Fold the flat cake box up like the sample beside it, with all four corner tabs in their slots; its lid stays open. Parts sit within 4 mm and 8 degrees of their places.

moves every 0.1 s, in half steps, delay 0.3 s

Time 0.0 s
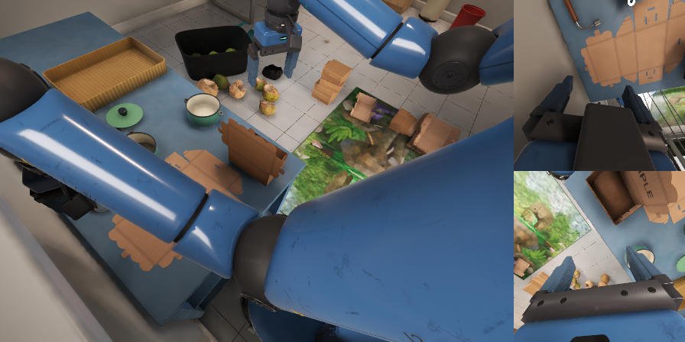C558 R518593384500600500410500457094e583545338 L442601298500600500590500543094e512566267

hold
B501497503
B504490511
B508479521
B512469531
R506500506 L506496506 B515460540
B518453548
B521447554
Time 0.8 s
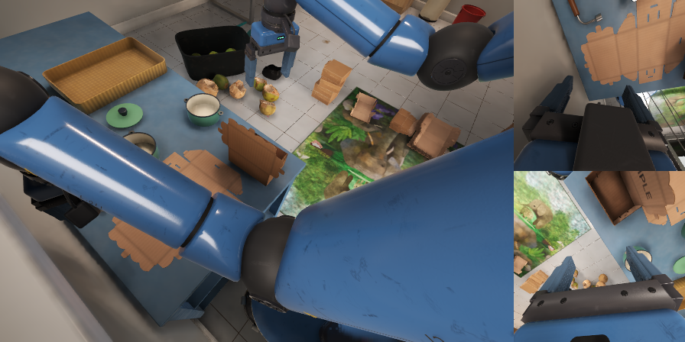C558 R516593384500600500412501453094e584545341 L445601295500600500588499547094e515566267

B524443559
B525441562
B525439563
B525440562
B524443559
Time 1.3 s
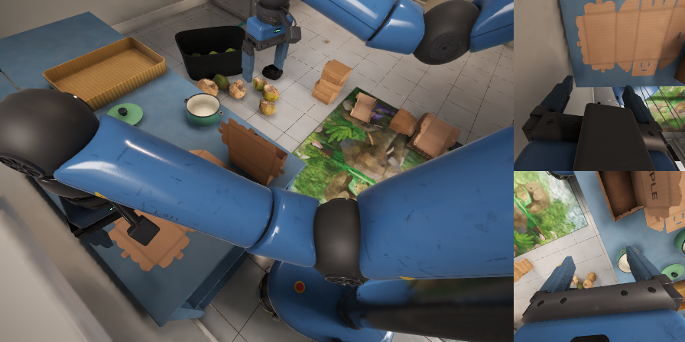C558 R513592388500600501423500436094e587545359 L460600286500600501577500564094e534566274

B522447554
B520453549
B516461542
B512470534
B508479525
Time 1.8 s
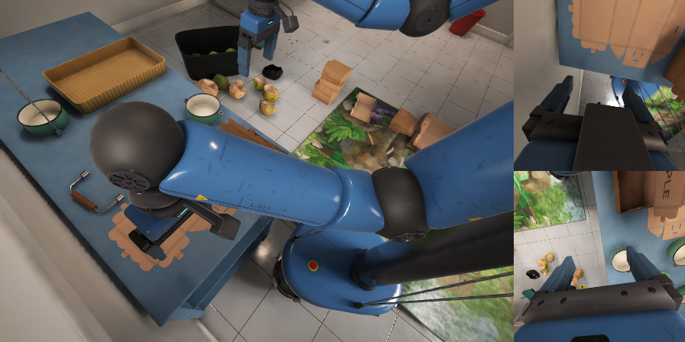C558 R509593396500600499439499420094e587545384 L480600285500600499561501580094e554566288

B505487515
B502494505
B501496504
B502492512
B505487520
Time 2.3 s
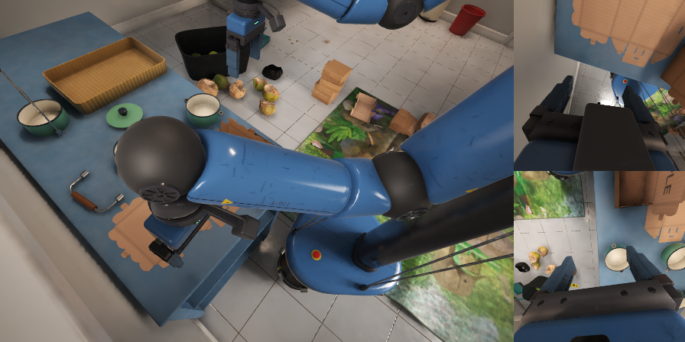C558 R502594397501600500448500415094e585546393 L484602284501600500553500585094e564567294

B508481528
B512476534
B514472541
B515468547
B516465553
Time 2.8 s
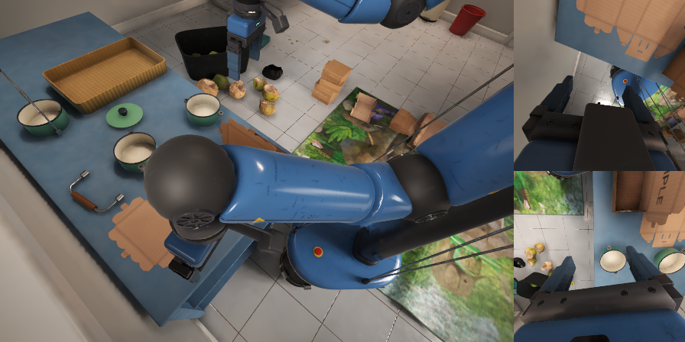C558 R501593392500600500454500411094e583547396 L491601278500600500546500589094e568567296

B518462559
B520459564
B522455568
B523453572
B525451575
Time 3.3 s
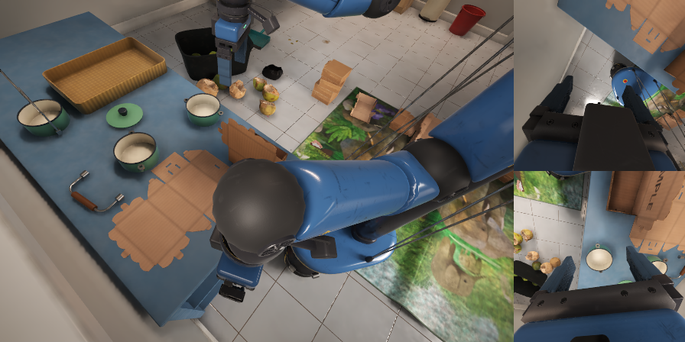C558 R492593384500600500475500403094e571547407 L509601271500600500525500597094e580567306

B526449578
B526448580
B526447582
B527447583
B527447582
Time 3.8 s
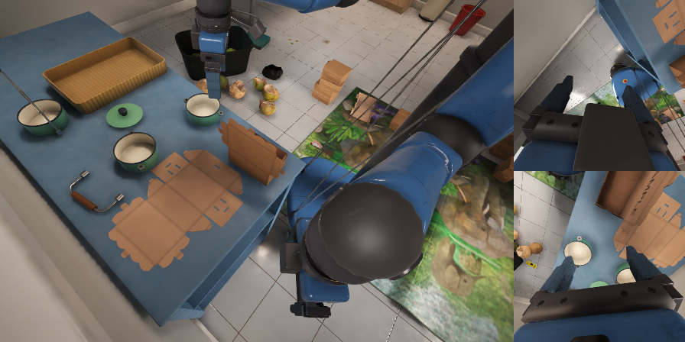C558 R485593373500600500501500400094e557547414 L530601268500600500499500600094e588567318

B527447582
B527447581
B524447580
B521448578
B521451574
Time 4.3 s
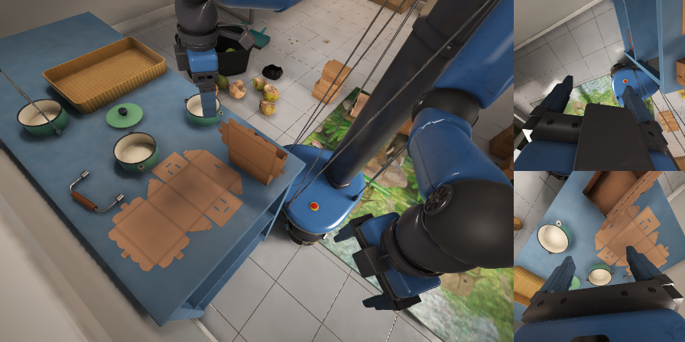C558 R479592356500600500535500406094e531546417 L558600272500600500465500594094e595567340

B523455569
B523459564
B521462560
B519465556
B516469550
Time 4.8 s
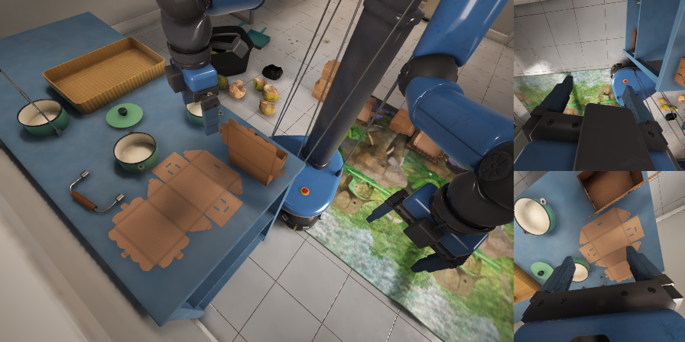C558 R478593345501600499557499418094e517545414 L575600283501600499443501582094e597566354

B513472543
B510475536
B509478530
B507483523
B505489516
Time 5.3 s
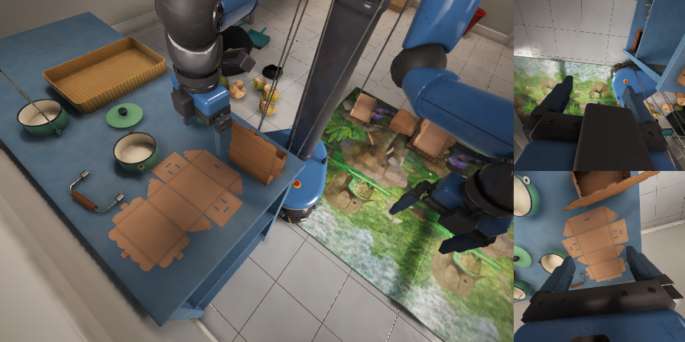C558 R483593332500600500572500431094e505545408 L590601291500600500428500569094e596566366

B502495509
hold
hold
hold
hold
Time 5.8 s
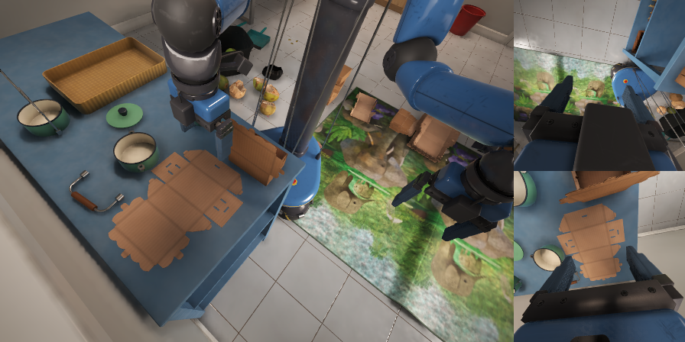C558 R484593329500600500577500436094e500545406 L593601295500600500423500564094e594566371

hold
hold
hold
hold
E499500
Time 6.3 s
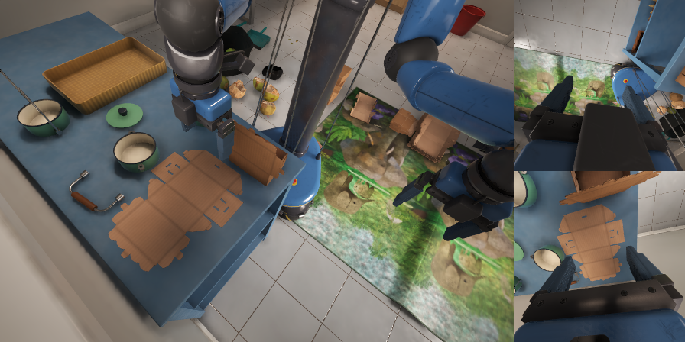C558 R484593329500600500577500436094e500545406 L593600295500600500423500564094e594566371

E484496
E455488
E421478
E395470
E384467
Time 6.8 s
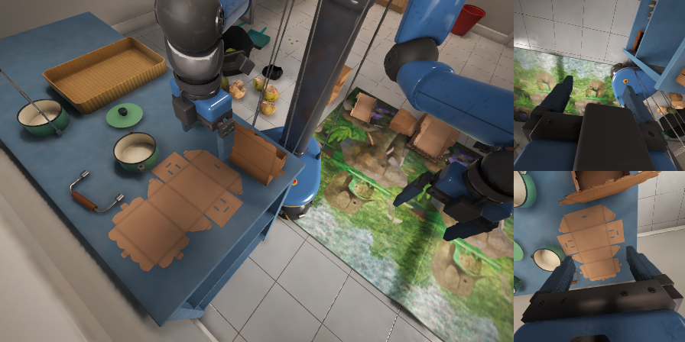C558 R484593329500600500577500436094e500545406 L593601295500600500423500564094e594566371

E391469
E415477
hold
hold
hold
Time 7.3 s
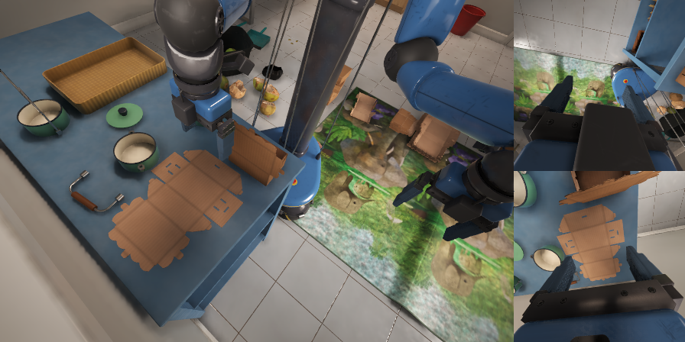C558 R484593329500600500577500436094e500545406 L593601295500600500423500564094e594566371

hold
hold
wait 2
R518500514500480503460
R533498530499460506460
R546498540499448508460
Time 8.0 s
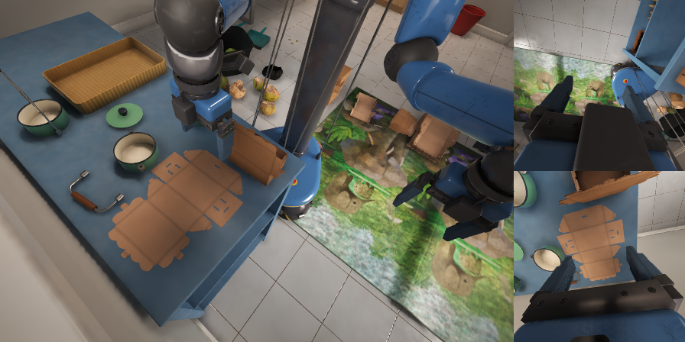C558 R484593329500600500577500436094e500545406 L593601295500600500423500564094e594566371

R553496545499440511460
R554496547499436511460
R553496545500434510470
R553496545500434510500
R554498544500436510500
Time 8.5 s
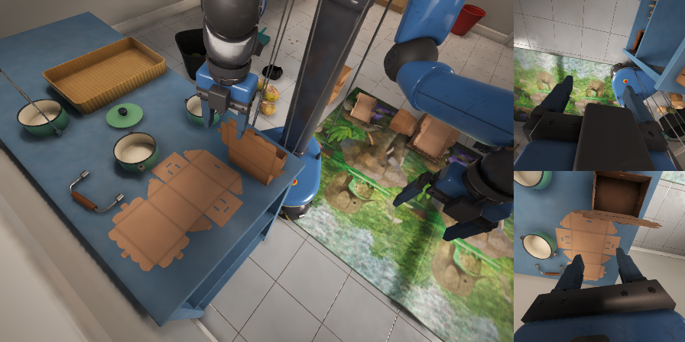C558 R494592338494600497597506474054e506553415 L593601295500600500423500564094e594566371

R554498544499436511500
R554496544499436511500
R557498545500436510500
R557506545502436509500
R552528541507442502500
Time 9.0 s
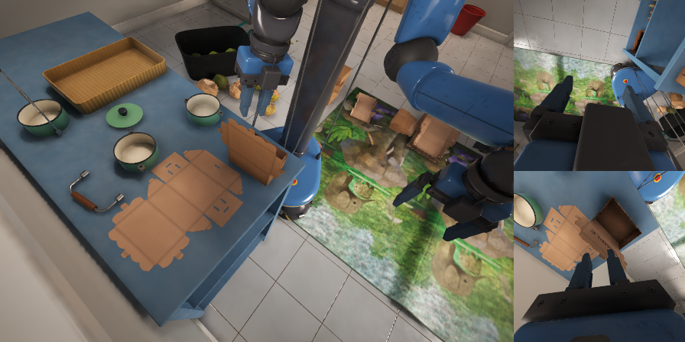C558 R509590352487598489590517541030e514563432 L593601295500600500423500564094e594566371

R544552537514452495500
R528566524517472489500
R515566509517490487500
R505554504516498488500
R504536502510500493500
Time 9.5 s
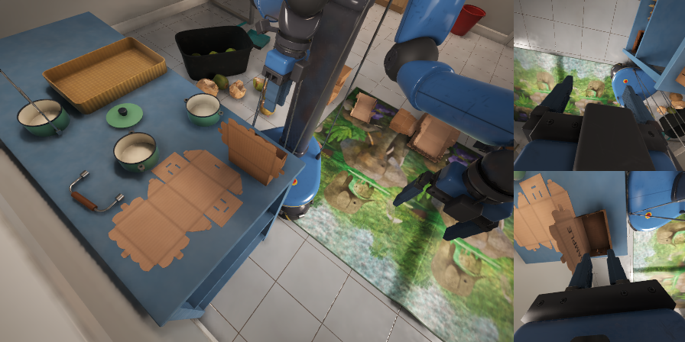C558 R521599362493599491561511579030e516566441 L593600295500600500423500564094e594566371

R504520502505500496500
R504510502
hold
hold
hold
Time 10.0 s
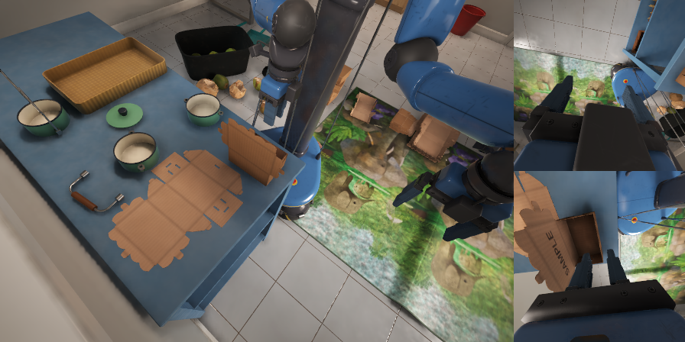C558 R522608363500600500560500580030e515566440 L593601295500600500423500564094e594566371

hold
hold
R504502499
R506502498
hold
hold
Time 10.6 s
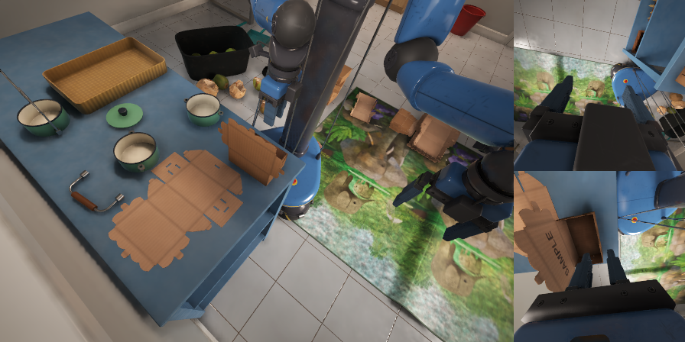C558 R522608363500600499560500580030e515566440 L593601295500600500423500564094e594566371

hold
R503506500 L503506500
R503520500e492518506 L503518500e494518502
R503536500e492536503 L503536500e494536502
R503548500e492546506 L503550500e492544503
R502554499e492544506 L503556498e494544505
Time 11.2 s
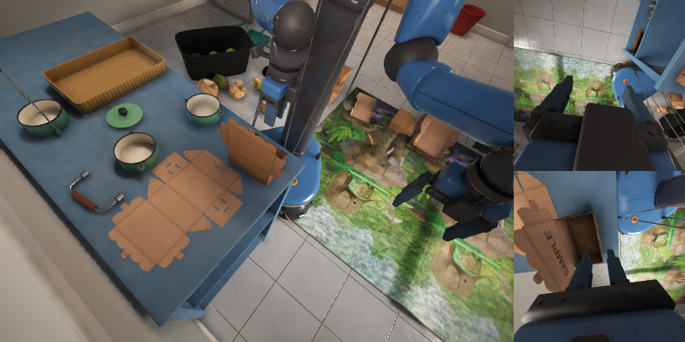C558 R522609363500600499560501580030e515566440 L593601295500600500423500564094e594566371

R503550500e492542506 L503550498e492542503
R503540500e494542505 L503542500e494540502
R503538500e492542503 L503538500e494540502
R503536500e492542503 L503536500e493540500
R503526500e494538502 L503526500e493538498
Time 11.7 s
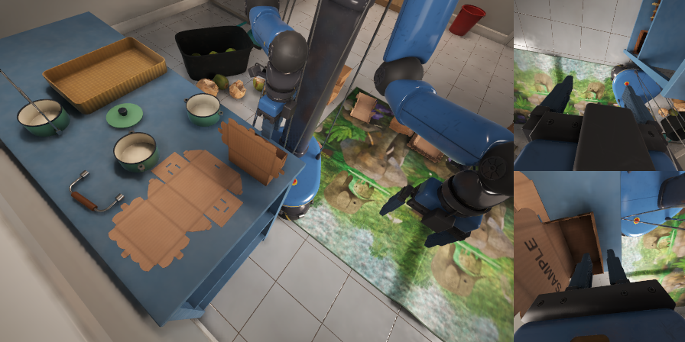C558 R522622363500600500560500580030e515576440 L593614295500600500423500564094e594577371

hold
hold
hold
hold
hold
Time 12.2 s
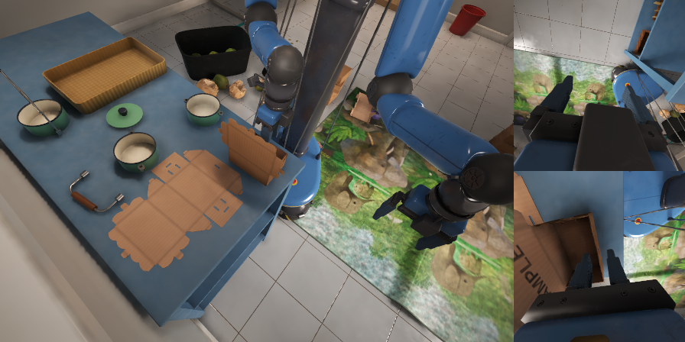C558 R522628363500600499560500580030e515586440 L593620295500600500423500564094e594586371

R502512499
R502522499
R502532499502500499500
R502536499
R502538499
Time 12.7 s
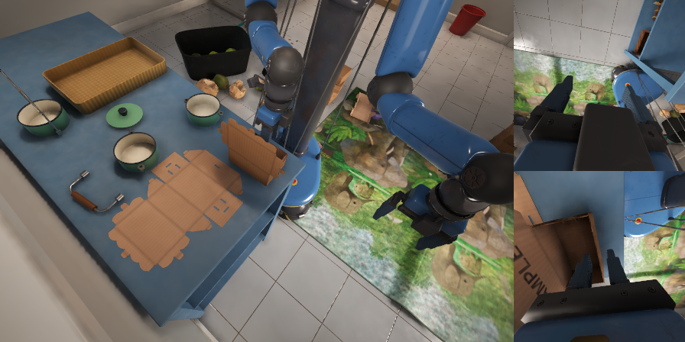C558 R522630363500600499560500580030e515586440 L593620295500600500423500564094e594586371

R502538499
R503534500
R501526502
R502518499
R502512499
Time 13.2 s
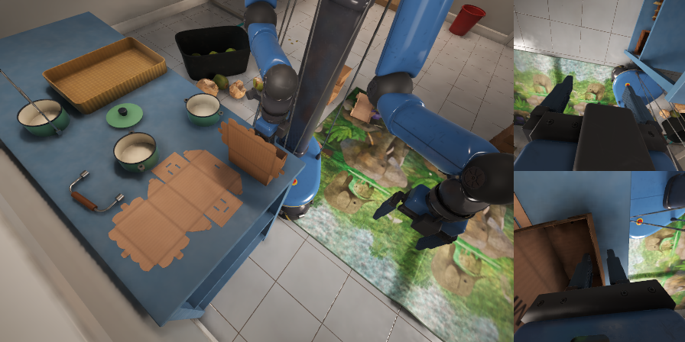C558 R522639362501600500560500580030e514586441 L593620295500600500423500564094e594586371

hold
hold
R503502500500500500470
hold
hold
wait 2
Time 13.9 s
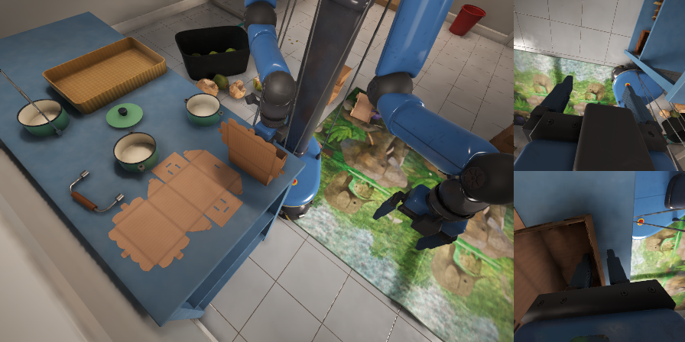C558 R522642362501600500560500580030e514586441 L593620295500600500423500564094e594586371

hold
hold
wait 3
R503486500
R501466502
R497448502497500502500
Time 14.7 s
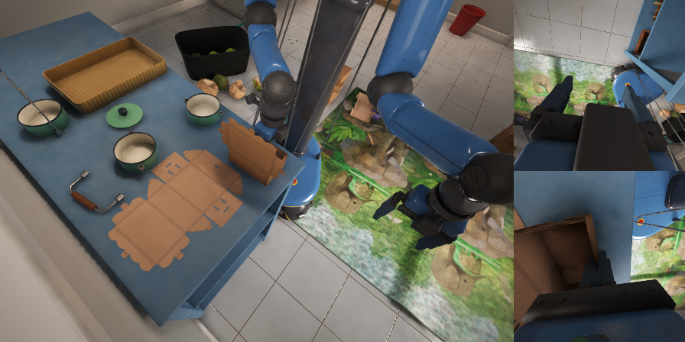C558 R522642362501600500560500580005e514586441 L593620295500600500423500564094e594586371

R489438509496500505500
R478446514495500506500
R472460516490500507500
R477476515492500506500
R486486511495500506500
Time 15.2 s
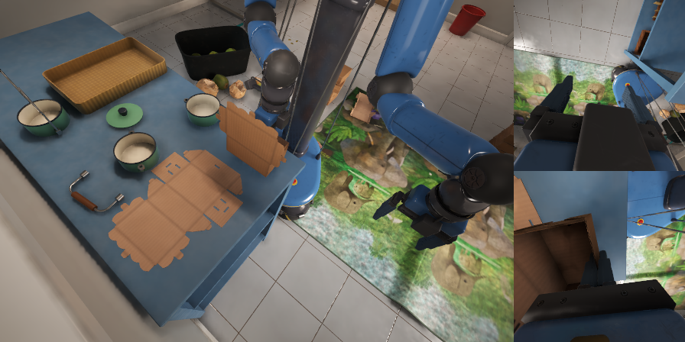C558 R519628364498600497560504580005e514587443 L593620295500600500423500564094e594586371

R494492505
R498498501498500501500
hold
R503502500
hold
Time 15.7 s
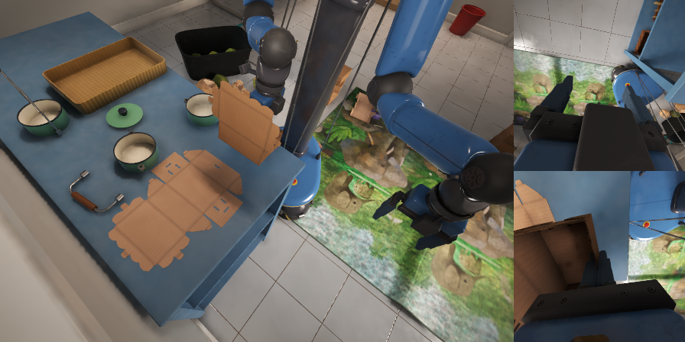C558 R514624367494600492560510579005e513588447 L593620295500600500423500564094e594586371

hold
R487500510500510500500
R470500523499520498500
R453502534499528498500
R445502540499532498500
R442502542499534498500
R442500542499536498500
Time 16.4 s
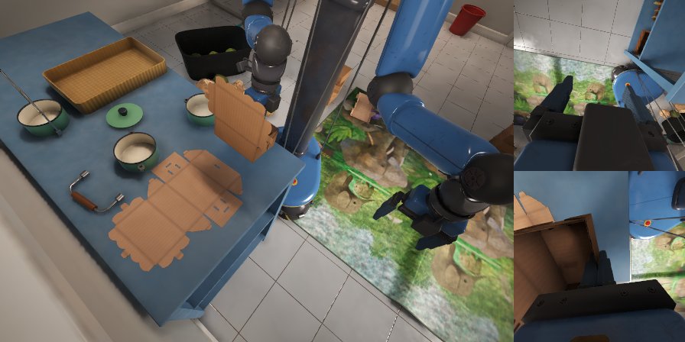C558 R511624369494600492566510575005e512588450 L593620295500600500423500564094e594586371

R442500542499536498500
R442502542499536498500
R442502542499536498500
R442500542499534498500
R442500542499534498500
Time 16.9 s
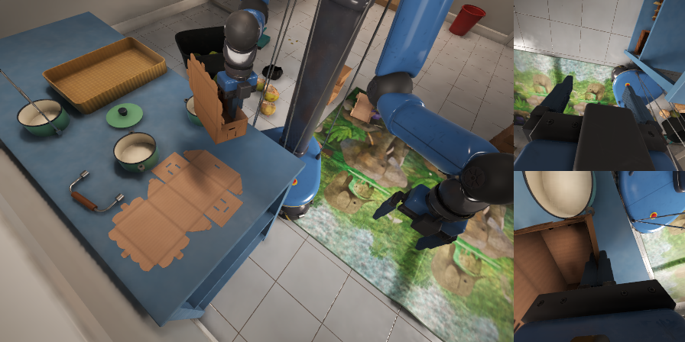C558 R492623382495600492588509546005e509590462 L593620295500600500423500564094e594586371

R442500542499536498500
R443500541499536498500
R443502541499534498500
R442502542499534498500
R442500542499536498500
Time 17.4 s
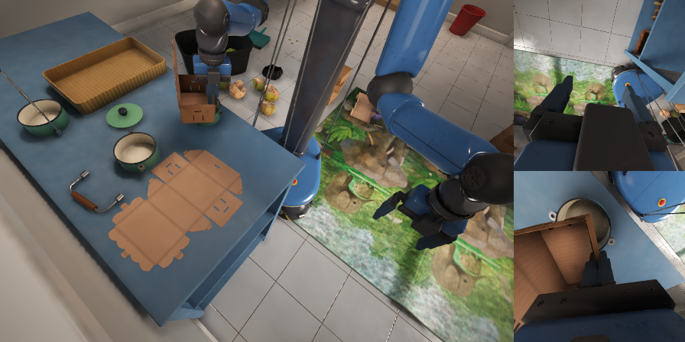C558 R477623393495600492598506517005e510590467 L593620295500600500423500564094e594586371

R442500542499536498500
R442500542499536498500
R442500540500536497500
R445506540502534499500
R454532535506528495500
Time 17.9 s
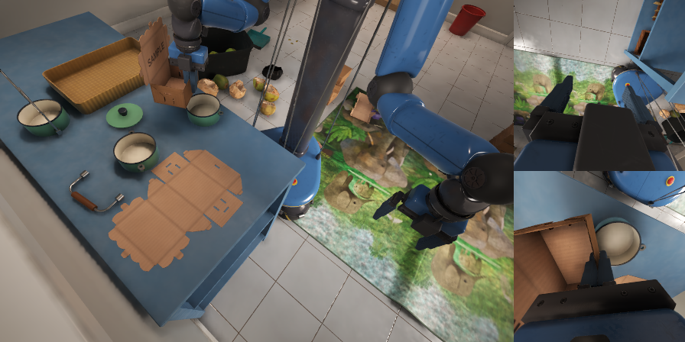C558 R460623404495600492599503483005e511590469 L593620295500600500423500564094e594586371

R468558527510520493500
R484566515509512495500
R499562506508504497500
R506546501
R504530499
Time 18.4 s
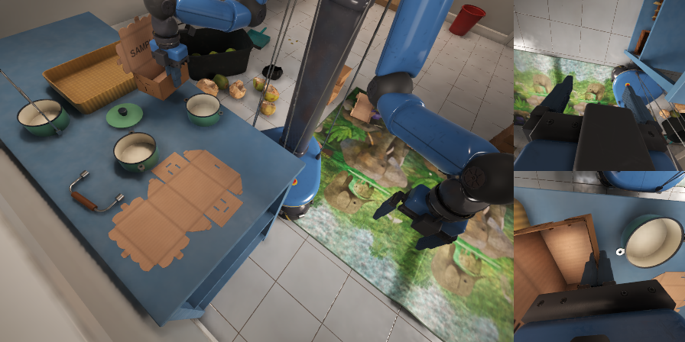C558 R445632415499600498590500455005e508590467 L593620295500600500423500564094e594586371

R504518499
R503510500500500500525
R503504500
hold
hold
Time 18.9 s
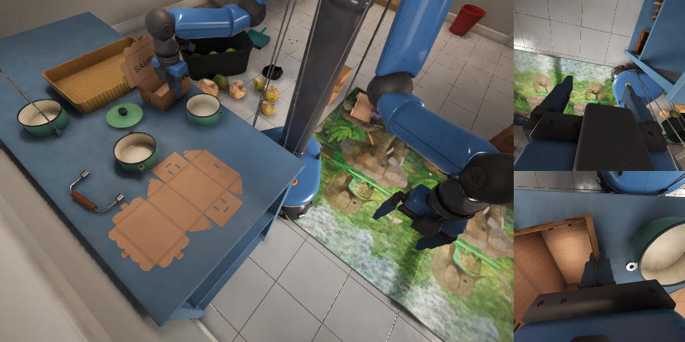C558 R445642415500600500589500455005e508590467 L593620295500600500423500564094e594586371

hold
hold
hold
hold
R503478500 L469506506500514500460
